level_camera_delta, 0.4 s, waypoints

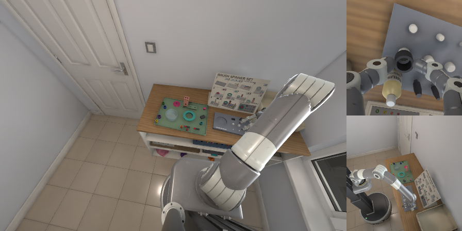R 639 793 440, -3 100 0, -100 -3 3, 26, tips 0 -26 175, 30 96 176, 0 23 178, -30 94 176. Base. Camera 1724, 0 83 56, 100 0 0

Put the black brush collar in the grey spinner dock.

R499505500500500501486t500509497i500500500m500486496r500500500 B500500500
